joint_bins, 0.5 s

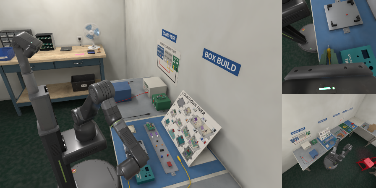R joints 78 51 70 18 89 28, 162 -463 867, 21 52 -83, 93 -37 0, 11. Torso joints 409. Base. Camera -101 -1027 1715, 45 74 -50, 86 -52 1

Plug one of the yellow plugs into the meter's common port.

131 118 125 133 139 139 1 128 128 128 128
